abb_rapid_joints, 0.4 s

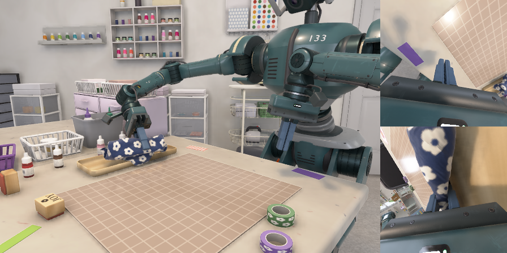R joints 69 68 -85 90 -54 56 -164, 483 -277 47, 15 68 -71, -15 -70 -70, 18. L joints 77 35 -84 139 -106 90 145, 288 64 88, 12 -15 -98, 66 -72 19, 2. Torso joints 275. Base. Camera 889 360 271, -67 -71 -21, -73 68 -1
T_ROB_R: MoveAbsJ [69.4,68.4,-84.9,90.0,-53.5,56.0,-164.3], vmax, fine, tool0;
T_ROB_R: g_MoveTo 17.6;
T_ROB_L: MoveAbsJ [77.5,34.8,-83.9,138.8,-106.5,90.3,145.1], vmax, fine, tool0;
T_ROB_L: g_MoveTo 2.0;
Set_torso [274.6];
Set_base [0.0,0.0,0.0];

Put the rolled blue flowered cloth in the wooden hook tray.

T_ROB_R: MoveAbsJ [75.0,65.5,-88.2,86.8,-65.4,65.0,-160.9], vmax, fine, tool0;
T_ROB_R: g_MoveTo 16.1;
T_ROB_L: MoveAbsJ [77.3,34.8,-84.1,138.8,-106.7,90.2,145.0], vmax, fine, tool0;
T_ROB_L: g_MoveTo 6.0;
Set_torso [275.6];
Set_base [0.1,0.1,0.0];
